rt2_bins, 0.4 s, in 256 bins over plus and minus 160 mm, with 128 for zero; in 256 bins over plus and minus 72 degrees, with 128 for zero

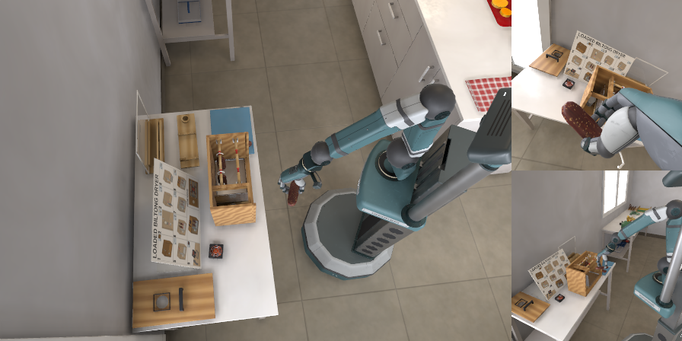R 382 258 1133, -27 16 -95, 95 20 -23, 32, tips 15 22 124, 21 69 125, 4 69 125. Base. Camera 341 761 2426, 14 -37 -92, -92 -38 1

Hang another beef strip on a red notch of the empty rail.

0 139 119 114 125 117 139 210 128 128 128 128 128 128 128 128 128 128 128 128
